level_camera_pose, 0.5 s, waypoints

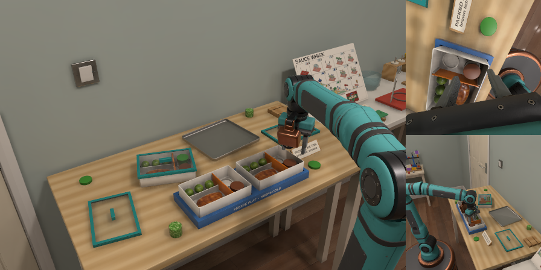R 287 697 1071, 0 100 1, 88 0 -47, 56. Base. Camera 812, -2 51 86, 100 4 0
R572674518500600501588500453056 B500500500

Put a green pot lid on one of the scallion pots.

R581678523500600501533500406056
